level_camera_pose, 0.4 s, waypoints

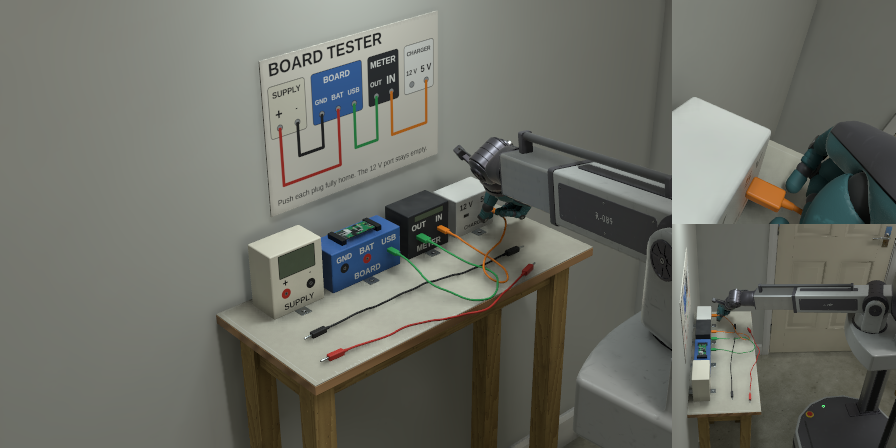R 282 1007 1957, -26 93 25, 78 5 62, 8, tips 17 30 104, 17 69 106, 6 37 87, -9 31 77, -18 31 69. Base. Camera 1041, -2 46 89, 100 4 0
R571752739474593525578505562008t500500500i500500500m500500500r500500500l500500500 B500500500

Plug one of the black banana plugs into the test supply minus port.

R571751739474593525578505562007i500498499r499500500l500501501
